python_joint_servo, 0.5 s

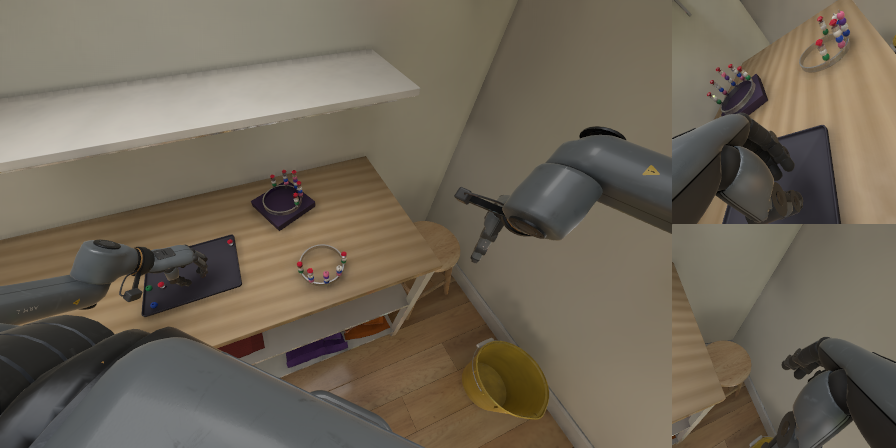R joints 70 70 -65 118 -125 81 -98, 520 -144 1073, 0 0 -100, 96 -28 0, 96, tips 17 -13 122, 29 106 123, 6 107 125, -18 107 121. L joints -57 80 0 96 -24 21 79, 288 513 852, -1 0 -100, -93 36 1, 22, tips 17 -27 124, 25 -66 125, 6 -66 124, -13 -40 66. Torso joints 750. Camera 121 28 1499, 58 23 -78, 36 -93 0
right.servo_j([1.213, 1.230, -1.131, 2.067, -2.186, 1.420, -1.707])
right.gripper.move(0.096)
right.move_thumb(0.017, -0.013, 0.122)
right.move_index(0.029, 0.106, 0.123)
right.move_middle(0.006, 0.107, 0.125)
right.move_ring(-0.018, 0.107, 0.121)
left.servo_j([-0.987, 1.389, 0.003, 1.676, -0.414, 0.372, 1.381])
left.gripper.move(0.022)
left.move_thumb(0.017, -0.027, 0.124)
left.move_index(0.025, -0.066, 0.125)
left.move_middle(0.006, -0.066, 0.124)
left.move_ring(-0.013, -0.040, 0.066)
torso.move(0.750)

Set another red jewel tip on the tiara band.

right.servo_j([1.210, 1.230, -1.134, 2.067, -2.189, 1.417, -1.706])
left.servo_j([-0.834, 1.308, -0.089, 1.271, -0.347, 0.682, 1.211])
left.move_thumb(0.017, -0.027, 0.123)
left.move_index(0.026, -0.065, 0.125)
left.move_middle(0.006, -0.065, 0.123)
torso.move(0.752)
